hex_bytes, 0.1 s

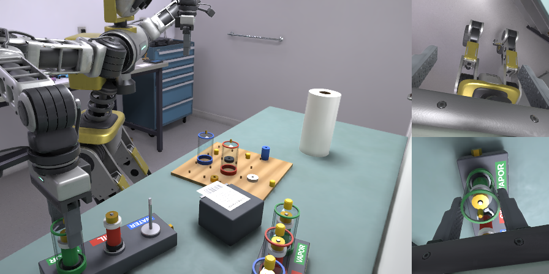R -210 362 435, 0 100 0, -71 0 70, 46. L -61 188 1260, 0 100 0, 0 0 -100, 110. Base. Camera 476, 2 39 92, 100 -5 0

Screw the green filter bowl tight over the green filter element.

800800800801800A84A34800800800800800800000800800800
